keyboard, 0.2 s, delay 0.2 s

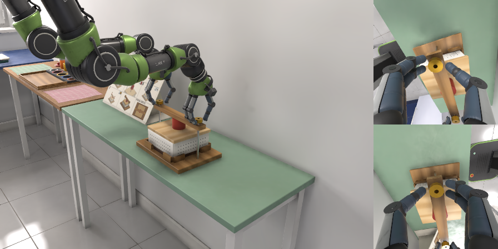R 49 446 1118, -2 100 -3, -82 -3 -58, 38, tips 0 -28 145, 12 27 147, -12 27 147. L -103 446 1310, -3 100 -1, 96 3 26, 38, tips 0 28 146, 12 -27 146, -12 -27 146. Base. Camera 631, 0 39 92, 100 -1 0

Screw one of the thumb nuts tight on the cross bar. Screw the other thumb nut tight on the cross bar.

R> d1 e3 x19 thumb 0 12 0 index 0 -12 0 middle 0 -12 0 L> e3 x19 thumb 0 -14 0 index 0 12 0 middle 0 12 0
